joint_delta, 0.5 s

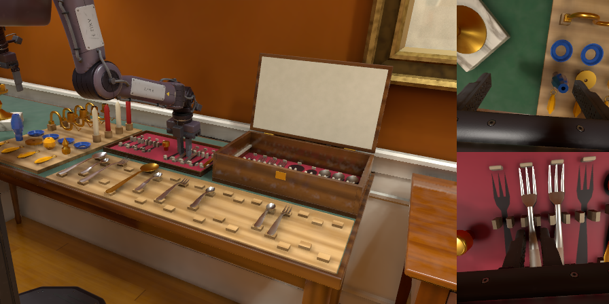R joints 5 6 5 73 -19 -70 13, 487 -276 19, 13 0 -99, 0 -100 0, 19. L joints -27 -4 18 131 37 -97 -53, 295 362 205, 14 5 -99, 3 -100 -5, 110. Torso joints 918. Base. Camera -554 -937 495, 85 40 -36, 44 -89 5

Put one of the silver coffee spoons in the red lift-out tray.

R431476545649463424502511 L499499500501500501499500 B500500500
